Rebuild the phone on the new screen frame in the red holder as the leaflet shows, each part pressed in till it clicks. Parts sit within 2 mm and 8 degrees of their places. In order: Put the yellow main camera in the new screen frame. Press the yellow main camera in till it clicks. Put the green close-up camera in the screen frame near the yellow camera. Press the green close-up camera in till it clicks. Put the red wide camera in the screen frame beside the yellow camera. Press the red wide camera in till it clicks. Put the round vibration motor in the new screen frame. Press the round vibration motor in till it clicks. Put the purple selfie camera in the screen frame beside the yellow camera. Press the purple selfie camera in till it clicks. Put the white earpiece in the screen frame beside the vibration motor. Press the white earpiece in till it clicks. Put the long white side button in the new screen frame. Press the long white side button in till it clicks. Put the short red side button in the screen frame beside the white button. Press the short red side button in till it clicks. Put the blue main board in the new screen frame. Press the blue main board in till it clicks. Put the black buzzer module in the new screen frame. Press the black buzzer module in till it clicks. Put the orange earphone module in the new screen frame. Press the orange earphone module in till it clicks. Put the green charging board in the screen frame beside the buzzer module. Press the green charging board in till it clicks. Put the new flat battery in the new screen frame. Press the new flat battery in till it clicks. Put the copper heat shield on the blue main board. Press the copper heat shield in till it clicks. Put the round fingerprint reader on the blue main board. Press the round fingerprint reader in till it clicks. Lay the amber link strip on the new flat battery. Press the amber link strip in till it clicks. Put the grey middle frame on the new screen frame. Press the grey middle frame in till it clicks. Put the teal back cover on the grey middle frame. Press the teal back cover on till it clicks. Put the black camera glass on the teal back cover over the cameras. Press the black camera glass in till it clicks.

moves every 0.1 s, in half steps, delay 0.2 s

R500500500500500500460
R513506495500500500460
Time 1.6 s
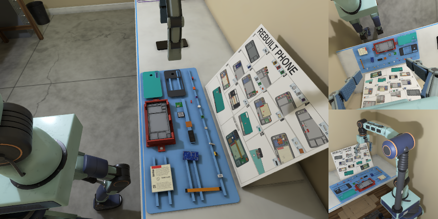C551 R500557346500600500489501599138e420498311

R533514487500500500460
R553536480500500500460
R566564477500500500460
R568584475500500500460
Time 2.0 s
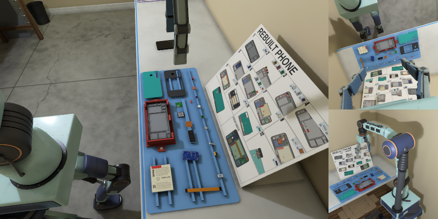C551 R504559344500600499489501599109e422498311

R562590476500500500460
R555594479500502498460
R551596482500500498462
R547598481
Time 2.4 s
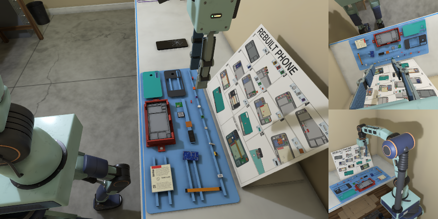C551 R518577339499600499489501599051e433501314

R546598483
R540588486500502498500
R529566488
R516536493
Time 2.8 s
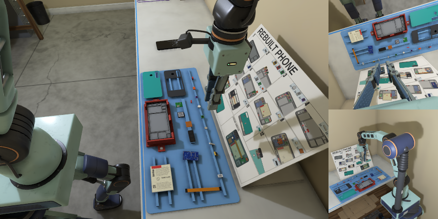C551 R528598335499600499489501599021e444506316

hold
R500502500
hold
R500500500
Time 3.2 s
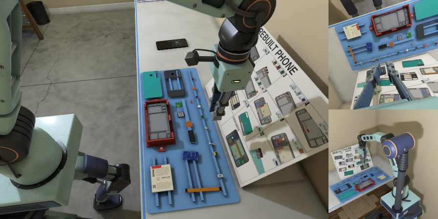C551 R531605334500600500489500599021e449508316

R506506489499500504500
R516520473500500508500
R525544458500500512500
R527570450499498516500
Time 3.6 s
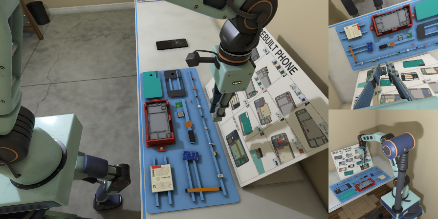C551 R533607331497600499489500599021e452510316

R526588454496498520500
R522598462496500520500
R516584475497500514500
R507562485498500508500
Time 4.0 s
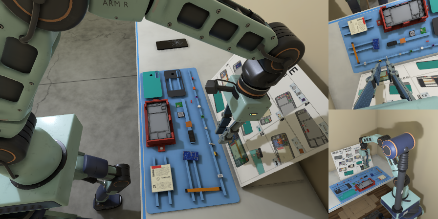C551 R538622322485599498488501599021e464518315

R502536492
R500514498500500500500
hold
hold
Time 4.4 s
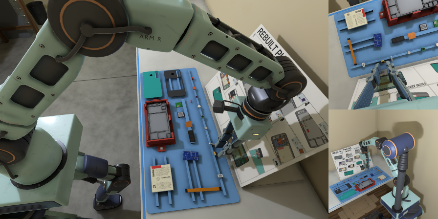C551 R539634319479598497488501599021e474527315

hold
R500502502
R500508502
R498512500
R498512500
